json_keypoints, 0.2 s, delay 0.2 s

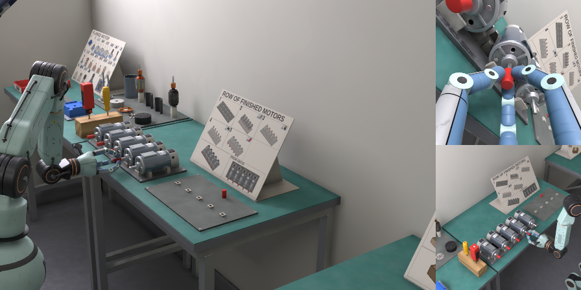R 435 298 844, 100 1 -7, 4 -87 49, 10, tips 0 -13 147, 11 6 147, -11 6 146. Base. Camera -421 -1660 1722, 52 78 -36, 83 -55 0
{"arm": {"points": [314.8, 297.3, 851.9, 434.0, 310.9, 836.6, 435.1, 284.9, 851.2], "thumb": [0.0, -13.3, 146.7], "index": [11.0, 6.2, 146.8], "middle": [-11.3, 6.0, 146.3]}, "base": [0.0, 0.0, 0.000]}

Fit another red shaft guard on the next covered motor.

{"arm": {"points": [330.9, 296.8, 852.0, 450.3, 306.1, 839.0, 451.0, 288.7, 848.9], "thumb": [0.0, -6.7, 143.3], "index": [4.0, 1.1, 143.2], "middle": [-4.1, 0.3, 142.3]}, "base": [0.1, 0.1, 0.000]}
